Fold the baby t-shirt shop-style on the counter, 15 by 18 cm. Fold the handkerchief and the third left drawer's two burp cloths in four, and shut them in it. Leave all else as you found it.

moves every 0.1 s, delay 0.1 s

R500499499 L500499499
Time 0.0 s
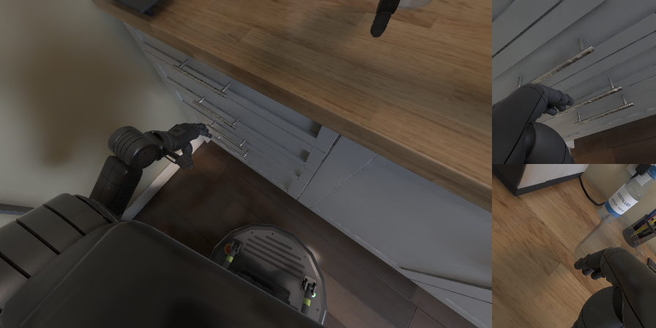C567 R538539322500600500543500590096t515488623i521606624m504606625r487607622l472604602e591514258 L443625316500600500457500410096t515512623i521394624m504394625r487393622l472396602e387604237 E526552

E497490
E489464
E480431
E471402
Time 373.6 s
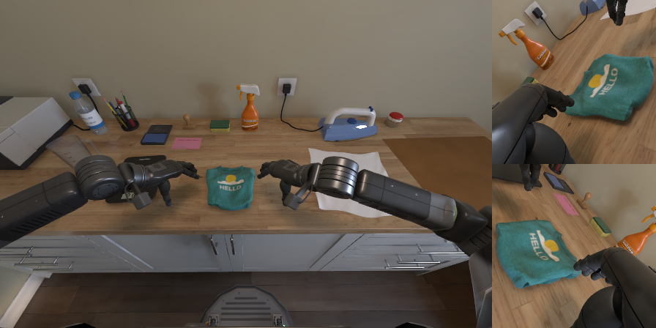C548 R518617332487599509438485577096t515488623i521602625m504606626r488607622l472603603e613584281 L448617333513599509437515424096t515511623i521396625m504394626r487394622l472397603e366575260 E500548

R505500512498490496500 L494500513497509505500m500499500
R505500512498491496500 L494499512497509504500
R505500512497491495500 L495499512498510504500
R504500512497491495500l499503498 L496500512498510505500
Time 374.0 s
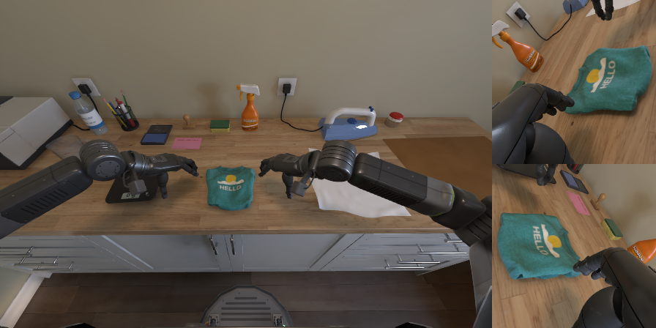C548 R520617337493600504427492568096t515488623i521602626m504606626r487607622l473601604e612580285 L445617338507600504427508432096t515512623i521397625m504394626r487393622l472398604e368576265 E500548

R504501512497491495500e495490511 L496500512498509505500
R504501512498491496500 L496500512497509505500
R504500512499490497500 L496501511498509504500
R504501511499490498500 L496501511499510503500
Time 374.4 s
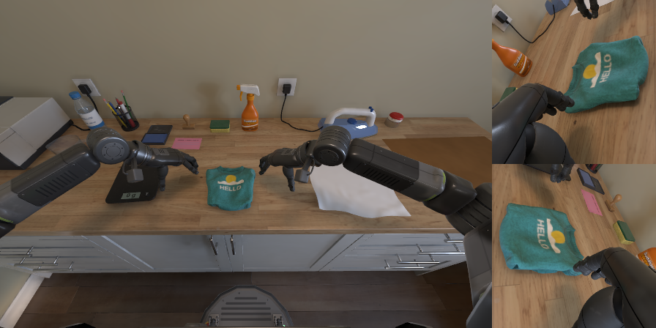C548 R522618342498600500418498558096t515488623i521602626m504606626r487607622l473601604e610577289 L443618343501600500418501443096t515512623i521397625m504394626r487393622l472398604e372578271 E500548

R504501511499490498500 L496501511500510501500
R504501511500490499500 L496501511500510500500
R505502512500489500500 L496502512500510500500
R505503512500489501500 L497502512500511500500
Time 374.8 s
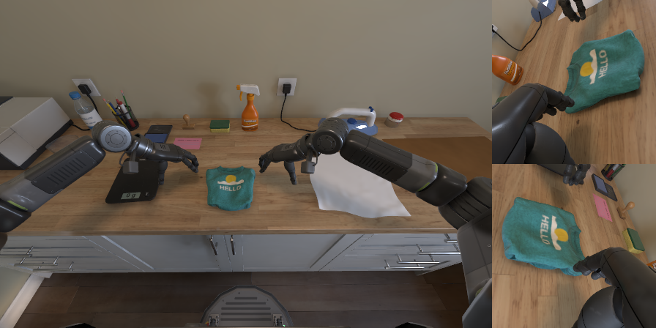C548 R524619347500600499411500545096t515488623i521602626m504606626r487607622l473601604e608577291 L441619348500600499411500455096t515512623i521397625m504394626r487393622l472398604e375579276 E500548

R504504511500489500500 L497503511501511500500
R504504511501489500500 L497504511501511500500
R504505511501489500500 L497505511500510500500
R504506510500490500500 L498506511500510500500
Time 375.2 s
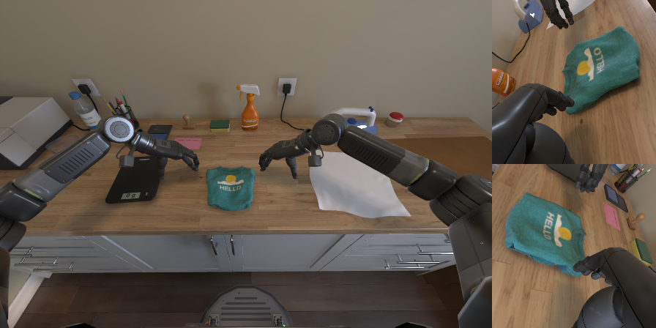C548 R525621352500600500405500531096t515488623i521602626m504606626r487607622l473601604e604578293 L440621352500600500405500469096t515512623i521397625m504394626r487393622l472398604e379581281 E500548

R503507510500490500500 L498507509500511500500
R503508510500489500500 L498508509500511501500
R502509509500489500500 L499508509500511501500
R501510508500489500500 L500510509501511500500
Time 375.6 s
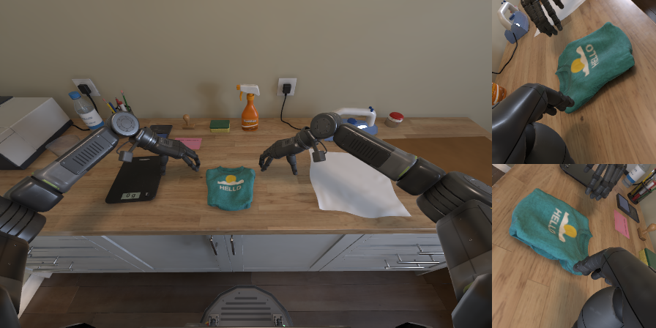C548 R526625356500600499401500516096t515488623i521602626m504606626r487607622l473601604e600579296 L439625357500600499401500484096t515512623i521397625m504394626r487393622l472398604e384582286 E500548

R500515508501490500500 L500515508501510500500
R499520507501490500500 L501520506500510500500
R499523505500492500500 L502522504500508500500
R499522502500494500500 L502522502500506500500
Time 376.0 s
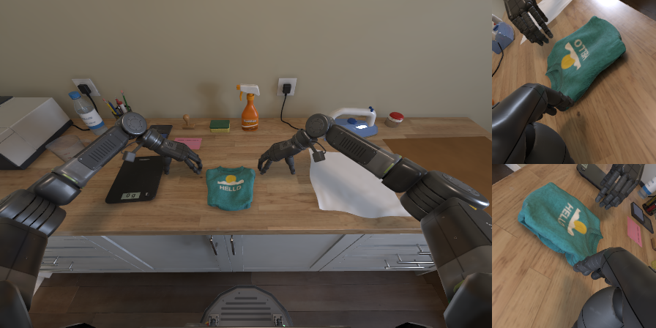C548 R526633360500600499400500503096t515488623i521602626m504606626r487607622l473601604e594582299 L439632360500600499400500498096t515512623i521397625m504394626r487393622l472398604e390585290 E500548

R499518500 L501518500
R500512499 L501513499e503502502
R500506499 L501506499
hold
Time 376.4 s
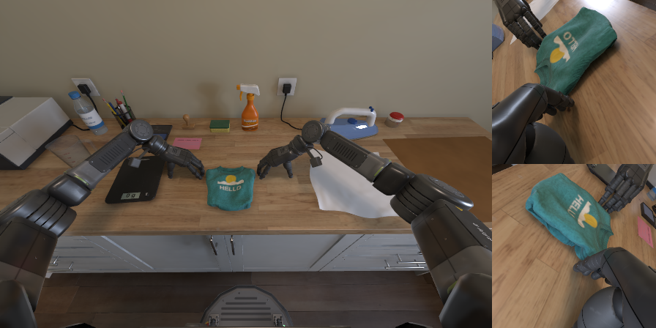C548 R526638360500600500400500500096t515488623i521602626m504606626r487607622l473601604e592585299 L440638360500600499400500500096t515512623i521397625m504394626r487393622l472398604e391586291 E500548

hold
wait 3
R500498498 L501498498
R500498497
hold
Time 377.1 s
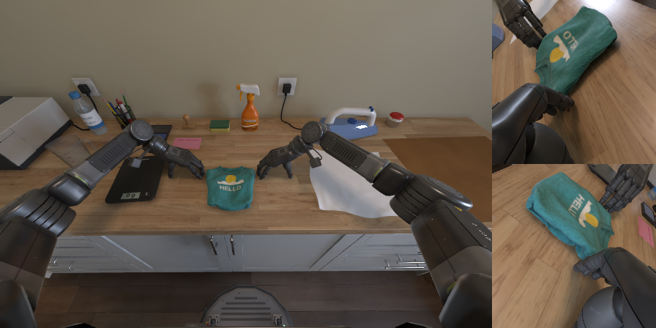C548 R525638359500600500400500501096t515488623i521602626m504606626r487607622l473601604e592585299 L440638360500600499400500500096t515512623i521397625m504394626r487393622l472398604e391586291 E500548

hold
hold
R499499499 L502499499
R497499499 L504499499
R494499500 L506499499
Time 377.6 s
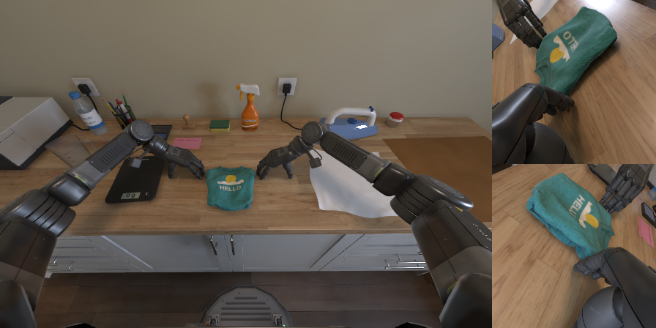C548 R525638359500600500400500501096t515488623i521602626m504606626r487607622l473601604e592585299 L440638360500600499400500500096t515512623i521397625m504394626r487393622l472398604e391586291 E500548

R493499500 L508499499
R491498500e494497505 L510498499
R490498499 L511498499
R489498499500499500500 L511498499
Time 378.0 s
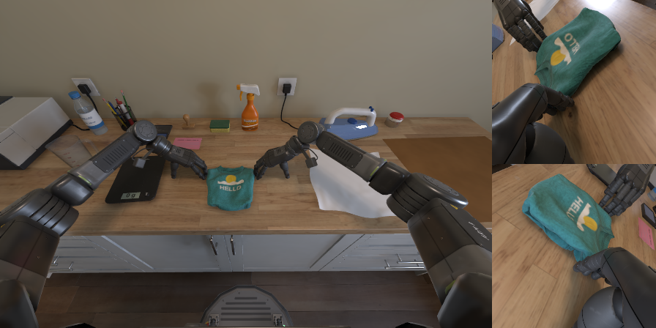C548 R521638360500600500400500501096t515488623i521602626m504606626r487607622l473601604e590584300 L444638360500600499400500500096t515512623i521397625m504394626r487393622l472398604e393587292 E500548

R489499499 L511499499501501500500
R490499500 L511499500
R490499500501500500500 L511499500
R491499500 L511499499
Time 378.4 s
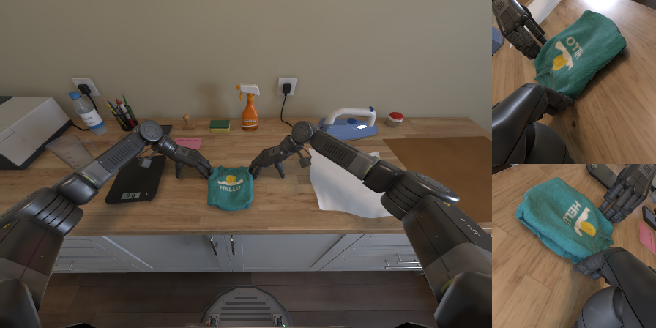C548 R517638360500600500400500500096t515488623i521602626m504606626r487607622l473601604e587585302 L448638360500600500400500501096t515512623i521397625m504394626r487393622l472398604e394587293 E500548

R492499499 L510499499
R494499499 L507499499
R495499499 L505499499
hold
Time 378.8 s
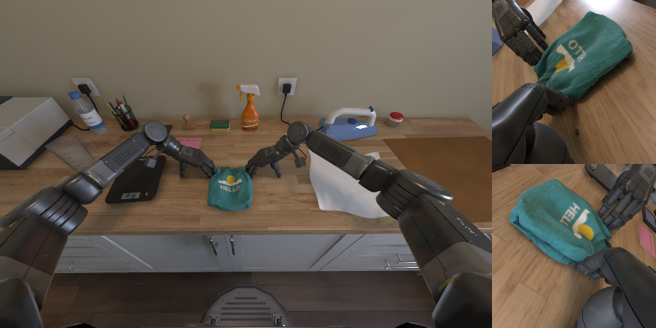C548 R514638360500600500400500500096t515488623i521602626m504606626r487607622l473601604e585585303 L451638360500600500400500501096t515512623i521397625m504394626r487393622l472398604e396588293 E500548

hold
hold
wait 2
R502498499 L499498499
R504498499 L497498499
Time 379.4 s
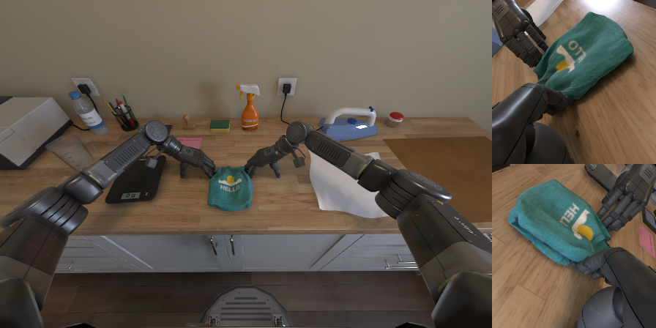C548 R514638360500600500400500500096t515488623i521602626m504606626r487607622l473601604e585585303 L451638360500600500400500501096t515512623i521397625m504394626r487393622l472398604e396588293 E500548

R507498499 L494498499
R508499499 L493499499
R509499499500501500500 L492499499
R509499499 L492499500500500501500
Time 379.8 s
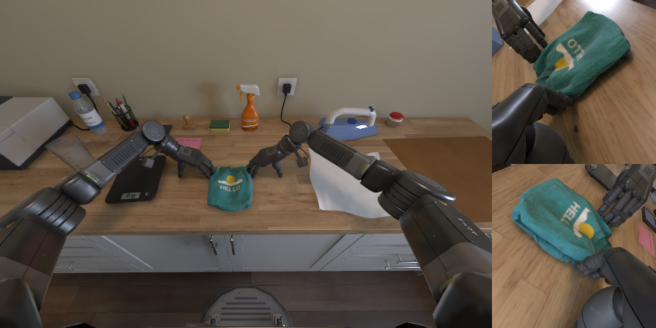C548 R517638360500600500400500500096t515488623i521602626m504606626r487607622l473601604e587585302 L448638360500600500400500501096t515512623i521397625m504394626r487393622l472398604e395587293 E500548

R508499499 L493499500
R506499499 L495498499
R504499499
hold
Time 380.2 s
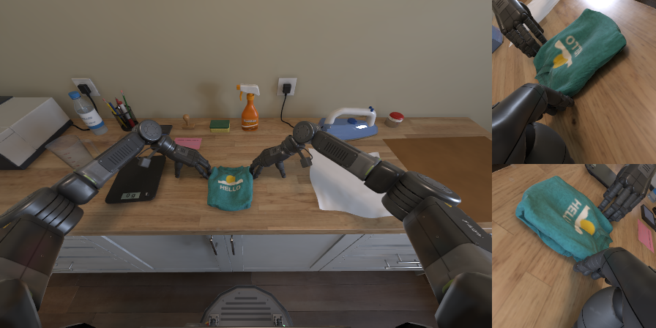C548 R519638360500600500400500500096t515488623i521602626m504606626r487607622l473601604e589585301 L446638360499600500400499501096t515512623i521397625m504394626r487393622l472398604e394587292 E500548

L500499499
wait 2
R502498499 L499499499
R505498499 L496499499
R508498499 L493498499
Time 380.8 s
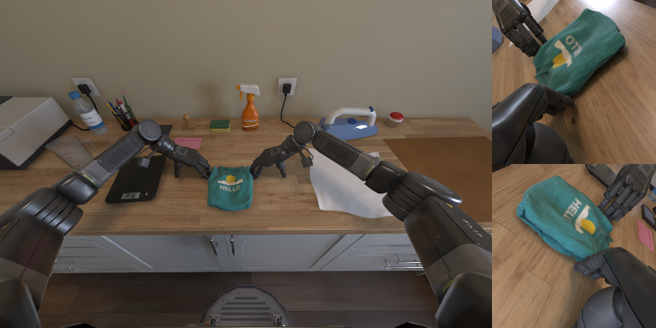C548 R520638360500600500400500500096t515488623i521602626m504606626r487607622l473601604e589585301 L445638360499600500400499501096t515512623i521397625m504394626r487393622l472398604e394587292 E500548

R509498499 L492498499500499499500
R509498499 L491498499
R509498499 L491499499
R508499498 L493498499
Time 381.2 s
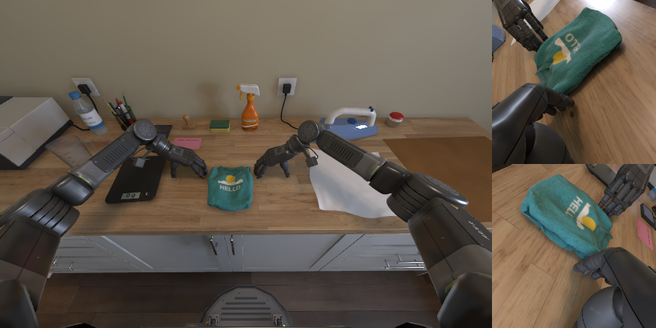C548 R523638360500600500400500500096t515488623i521602626m504606626r487607622l473601604e591585300 L442638360500600500400500500096t515512623i521397625m504394626r487393622l472398604e392587291 E500548

R507499498 L495498499
L497498499
R502498499
hold
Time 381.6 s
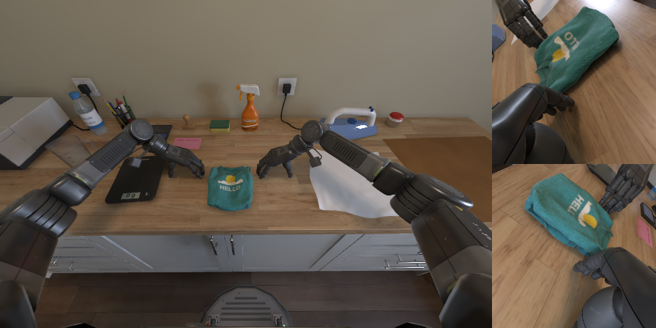C548 R525638360500600500400500500096t515488623i521602626m504606626r487607622l473601604e592584299 L440638360500600500400500500096t515512623i521397625m504394626r487393622l472398604e392586291 E500548

hold
R500496500t500505502i500497500m500495500r500494500l500494503 L501496499t500490501i500505500m500506499r500506500l500506503
R499493500t500511502i500492500m500489500r500489500l500489505 L501493500t500485501i500510500m500511499r500511500l500510505
R498490500i500492499m500489499r500489500l500489504 L502490500t500485501i500509500m500512500r500512500l500511505
R497487500t500512500m500489499r500489500l500489502 L503488500t500488500i500506499m500513501r500512500l500511502
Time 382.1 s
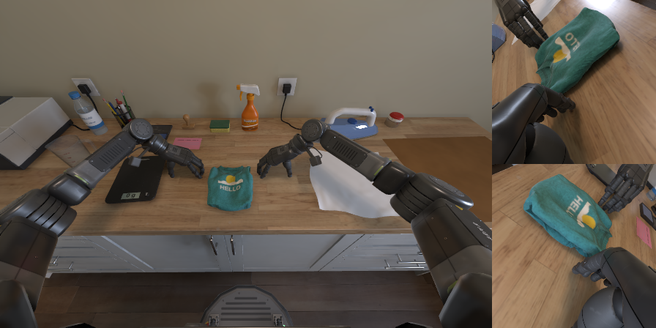C548 R525636360500600500400500500086t515495625i521594627m504598626r487598622l472593608e592584300 L440636361500600500400500500081t515500624i521406627m504402625r487401622l472406608e392586291 E500548

R495485501t500509499i500493499m500488500r500489500l500489501e498491505 L505485500t500487500i500507499m500513500r500512500l500511501
R494485501t500509499i500489500m500488500r500489500l500488500 L507484501t500487500i500510500m500512500r500512500l500511500
R491486502t500510500i500487500m500488500r500489500l500495500 L510485502500501500500t500488500i500510500m500512500r500512500l500509500
R488488502t500512500i500488500m500488500r500488500l500496500 L512488502t500492500i500511500m500512500r500512500l500504500
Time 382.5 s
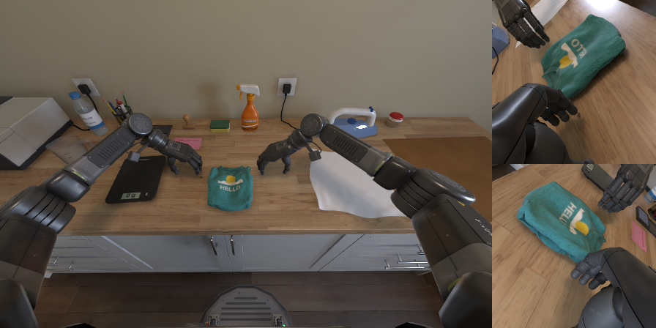C548 R523631361500600500400500500061t515507624i521584625m504584625r487585622l473578609e591581301 L442631361500600500400500500053t515485625i521416626m504417625r487417622l472421609e392584293 E500548

R486491502t500511500i500494500m500490500r500489500l500497500 L514491502t500498500i500511500m500505500r500505500l500503500
R485493501t500509500i500495500m500495500r500495500 L515492502t500498500i500505500m500505500r500505500
R485494501t500503500i500496500m500497500r500497500 L517494501t500501500m500501500
R484495501t500499500i501500500m501500500 L517495501t500494499i500503499m500503499
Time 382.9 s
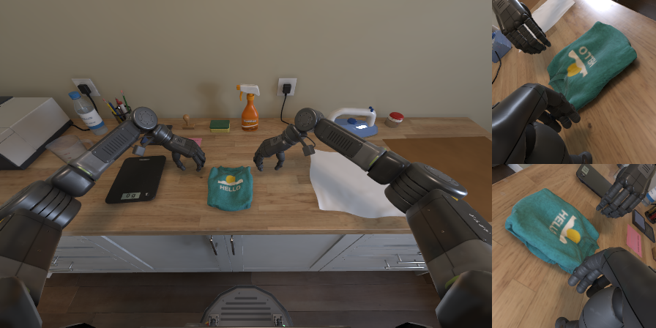C548 R518628362500600500400500501040t515519624i521575625m504573625r487574622l473575609e588580303 L447628362500600500400500501039t515480625i521426626m504426625r487425622l472425609e394583295 E500548

R484496501t500504499i500497500m500498500 L517496501t500498500i500502500m500501500e507496508
R484497501t500502500i500499500m500499500 L517496501t500494499i500504499m500502500e507496508
R484497501t500507499i500496499 L517497501t500501500i501500500m500500501e509499507
R483497501t500500501i501500500 L517498500t500502500
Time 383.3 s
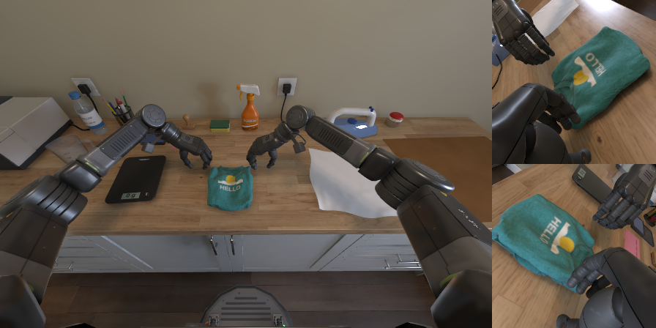C548 R510626363500600500400500500034t515522624i521572625m504571625r487572622l473574609e582579306 L454626363500600500400500501032t515476624i521429625m504429625r487427622l472425609e398582298 E500548

R483498501500500501500t500499500i500501500 L516499500
R484501500 L517501500500500499500
R485503500500500502500 L516503500500500498500
R485505499501500502500 L515505500500500498500
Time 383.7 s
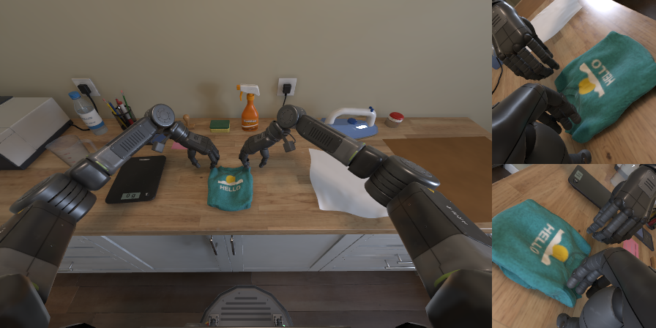C548 R504627364499600500400499500035t515522624i521572625m504571625r487572622l473574609e577580308 L461627364501600500400501501035t515478624i522428625m504428626r487427622l472425609e401584299 E500548

R489507499501500502500 L512507500500500498500
R493509499 L508509499
R497509499500500501500 L504508499
R499507499 L502506499
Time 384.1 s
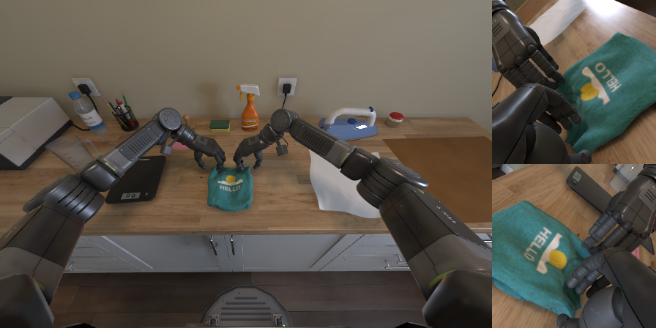C548 R499630364497600500400497500035t515522624i521572625m504571625r487572622l473574609e574582308 L465630364503600499400503501035t515478624i522428625m504428626r487427622l472425609e404586300 E500548

L501503499
hold
hold
R501500499 L500500499
R501505499 L500505499
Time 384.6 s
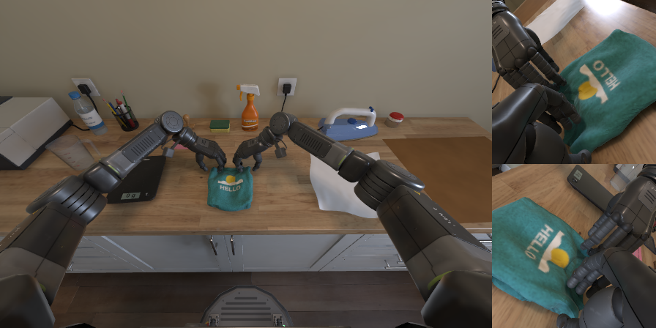C548 R499632364497600500400497500035t515522624i521572625m504571625r487572622l473574609e574583308 L465632364503600499400503501035t515478624i522428625m504428626r487427622l472425609e404586300 E500548

R501511499 L500510499
R501514499 L500514499
R501514500 L500513500
R501509500 L500509500
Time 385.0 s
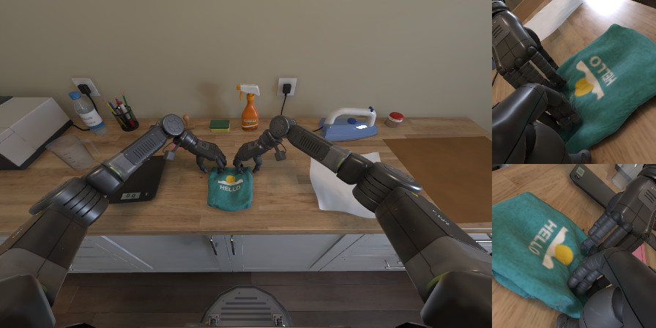C548 R499636364497600500400497500035t515522624i521572625m504571625r487572622l473574609e573585307 L465636364503600499400503501035t515478624i522428625m504428626r487427622l472425609e405588299 E500548

R500503499
R501501499 L501500498i499500500
L501500498
R501501499
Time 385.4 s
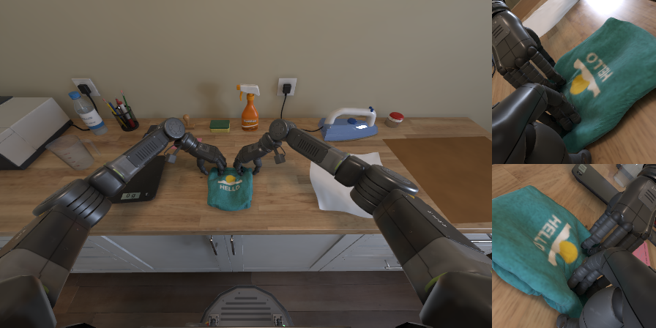C548 R499638364497600500400497500035t515522624i521572625m504571625r487572622l473574609e573586307 L465638364503600500400503501035t515478624i521428625m504428626r487427622l472425609e405589299 E500548

hold
Lm500500499
hold
Ri500499501 Li500500501
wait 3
Li500499500
hold
hold
Ri500496499m500499500r500498500l500499500 Li500502500r500501500
Rt500504500i500493499m500495500r500494500l500495500 Lt500496501i500506500m500504501r500505500l500504500
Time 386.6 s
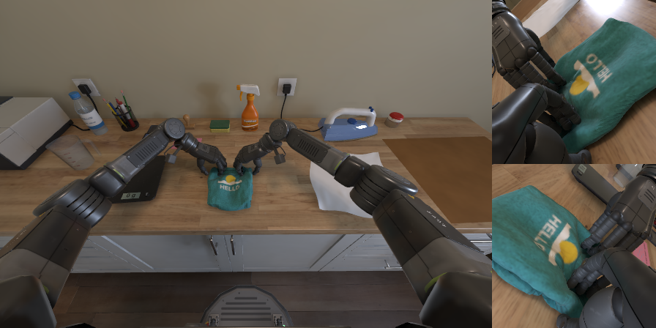C548 R499638364496600500400496500034t515522624i521571626m504571625r487572622l473574609e573586307 L465638364503600499400503501035t515478624i521429626m504428625r487427622l472425609e405589299 E500548

Lt500496500r500505500
Ri500495500m500495500r500494500l500495500 Lt500495500i500507500m500505500r500505500l500505500
Rt500503500i500496500m500495500r500494500l500495500 Lt500495500i500507500m500506500r500505500l500505500
Rt500503500i500495500m500495500r500494500l500495500 Li500508500m500506500r500505500l500505500
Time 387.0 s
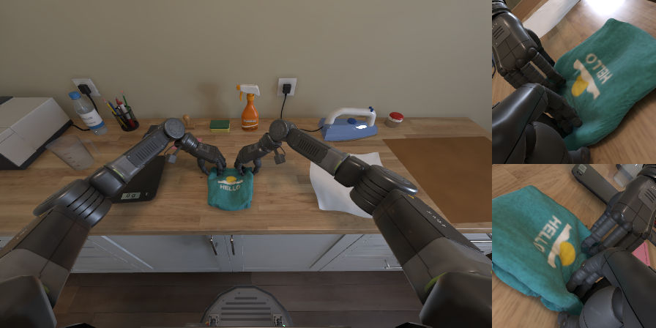C548 R499638364496600500400496500024t515526624i521566626m504565625r487564622l472568609e572586307 L465638364504600499400504501024t515473624i521435626m504434625r487434622l472431609e405589299 E500548

R501500499t500503500i500494500m500495500r500494500l500495500 Lt500495500i500508499m500505500r500505500l500505500
Rt500504500i500494499m500495500r500494500l500495500 Lt500495500i500510499m500506500r500505500l500506500
Rt500504500i500492499m500495500r500494500l500494500 Lt500495500i500510499m500506500r500505500l500506500
Rt500504500i500497499m500495500r500494500l500494500 Lt500495500i500504499m500506500r500505500l500506500
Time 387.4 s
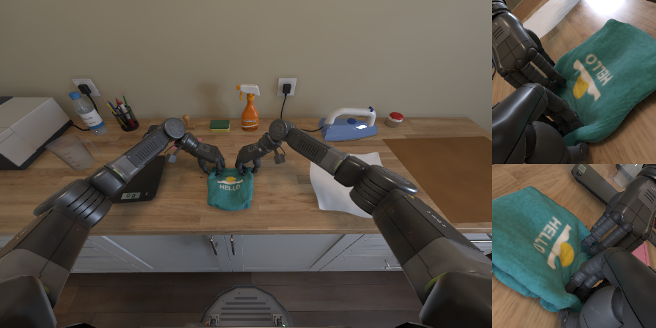C548 R499638364496600500400496500016t515530624i521563626m504559625r487557622l472561609e572586307 L465638364504600500400504501012t515468625i521440627m504441626r487440622l472438609e405589299 E500548

Rt500504500m500495500r500494499l500494500 L499500499t500494499m500506499r500505500l500506500
Rt500504500m500495500r500494499l500494500 Lt500494499m500506499r500506500l500506500
Rt500504500m500495500r500494500l500494500 Lt500495500m500506500r500506500l501506500
Rt500504500m500494500l501494500 Lt500496500m500506499r500506500l501506500
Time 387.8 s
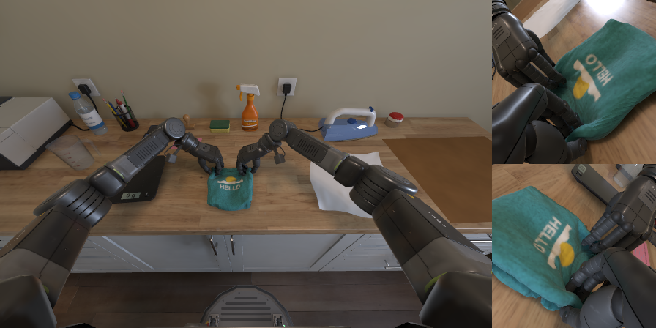C548 R499638364496600500400496500009t516535624i521563626m504553626r487549622l472553610e572586307 L465638364504600499400504501005t515463625i521441626m504446626r487447622l472446610e406589299 E500548

Rt499505500m500494499 Lt500495500m500507499r500506500l500506500
Rt499505500i500498500m500495499 Lt500492499m500503498
Rt500506500
Rt500507500m501498499 Lt500493499i500504499m501504498
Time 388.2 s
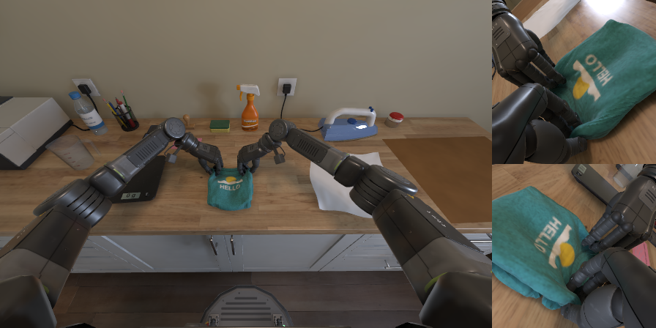C548 R499638364496600500400496500005t515537625i521563626m503551627r487547622l473549610e572586307 L465638364504600500400504501003t515461626i521440626m503446627r487453622l472451610e406589299 E500548

Rt500508499 Lt501488495i499509497m501507497
Ri500497499m500497499r500501500l500501500 Lt501480491i499513495m501510496
Rt500513495i500492498m500493497 Lt502476489i499515494m501511495
R501500499t501520492i499488496m501491496
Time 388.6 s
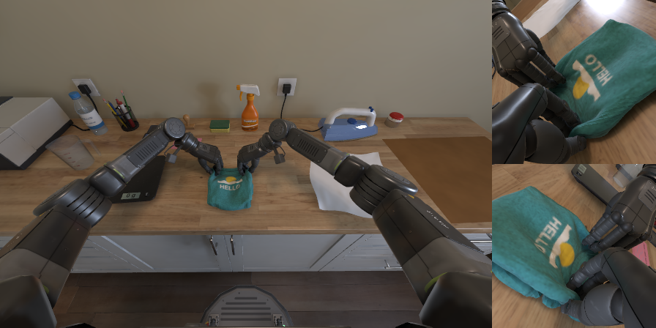C548 R499638364496600500400496500001t516541625i521562626m503552627r487548622l473550609e572586307 L465638364503600500400503501001t515460625i521442626m504446627r487453622l472451610e405589299 E500548

Rt502524489i499487495m501490495
Ri499488496 Li499513495
hold
Rt501520491
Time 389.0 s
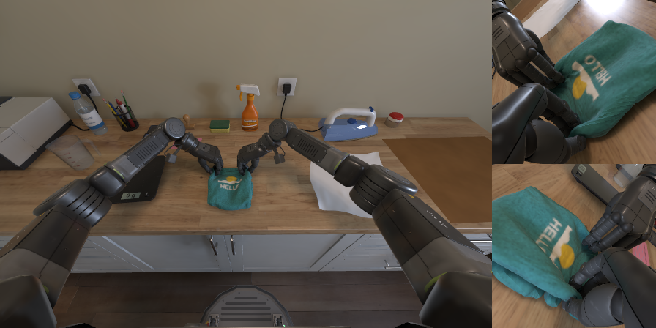C548 R499638364496600500400496500000t516544624i521560625m502551627r487548622l473550610e572586307 L465638364503600500400503501001t515460625i520442626m505446627r487453622l472451610e405589299 E500548

hold
hold
R501501499 L500500499
hold
R501500499
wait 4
L500500499
hold
hold
R501496499501500500500 L500496499502500500500
R501492498503500500500 L500491498503500500500
R501485498505500500500 L500485498505499500500
R501480497507500500500 L500480497507499500500
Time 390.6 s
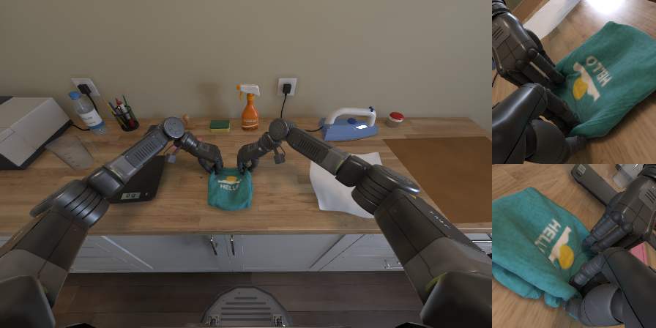C548 R499636364496600504400496500000t516544624i521560625m502551627r487548622l473550610e575585306 L466635364504600503400504500001t515460625i520442626m505446627r487453622l472451610e403588298 E500548

R501476497508500500500 L500477496509500500500
R501475496509500500500 L500476496509500500500
R500476495509500500500 L501477496509500500500
R500479495510500500500 L500478496509500500500
